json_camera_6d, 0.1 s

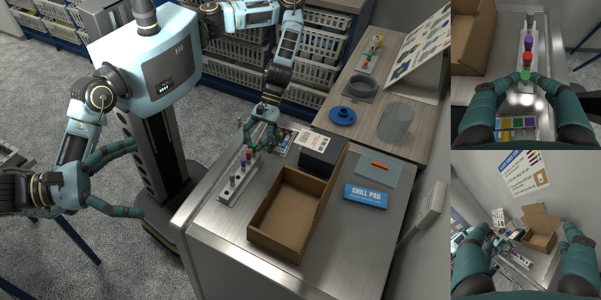R -170 52 610, 98 -11 19, 16 95 -26, 112, tips 19 -66 131, 19 66 131, -19 66 131, -19 -66 131. L 96 -15 1034, -29 94 20, -88 -34 34, 11, tips 19 13 131, 19 -14 131, -19 -42 131, -19 42 131. Base. Camera 855, -5 -64 -76
{"right": {"position": [-0.170, 0.052, 0.610], "rotation": [0.149, -0.284, -0.947, 0.162, 0.952, -0.260], "gripper": 0.112, "thumb": [0.019, -0.066, 0.131], "index": [0.019, 0.066, 0.131], "middle": [-0.019, 0.066, 0.131], "ring": [-0.019, -0.066, 0.131]}, "left": {"position": [0.096, -0.015, 1.034], "rotation": [-0.387, 0.081, -0.919, -0.877, -0.340, 0.339], "gripper": 0.011, "thumb": [0.019, 0.013, 0.131], "index": [0.019, -0.014, 0.131], "middle": [-0.019, -0.042, 0.131], "ring": [-0.019, 0.042, 0.131]}, "base": [0.000, 0.000, 0.000]}

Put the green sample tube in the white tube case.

{"right": {"position": [-0.170, 0.052, 0.610], "rotation": [0.149, -0.286, -0.947, 0.162, 0.951, -0.262], "gripper": 0.112, "thumb": [0.019, -0.066, 0.131], "index": [0.019, 0.066, 0.131], "middle": [-0.019, 0.066, 0.131], "ring": [-0.019, -0.066, 0.131]}, "left": {"position": [0.096, -0.015, 1.034], "rotation": [-0.386, 0.081, -0.919, -0.877, -0.341, 0.338], "gripper": 0.000, "thumb": [0.019, 0.005, 0.128], "index": [0.019, 0.000, 0.126], "middle": [-0.019, -0.042, 0.131], "ring": [-0.019, 0.042, 0.131]}, "base": [0.000, 0.000, 0.000]}
